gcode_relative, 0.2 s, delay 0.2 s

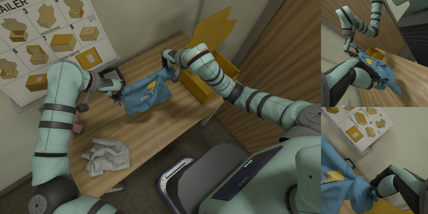R 517 -96 359, 18 -1 -98, 98 -1 18, 0, tips 11 31 105, 18 40 105, 4 42 105. L 509 133 359, 1 0 -100, 18 98 0, 0, tips 12 -32 105, 18 -42 106, 3 -39 105. Base. Camera 196 194 897, 32 -28 -91, -60 -80 3

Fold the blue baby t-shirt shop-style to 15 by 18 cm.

T1 G91 G1 X0.3 Y-0.2 Z-0.5
T2 G91 G1 X0.8 Y0.0 Z-0.6
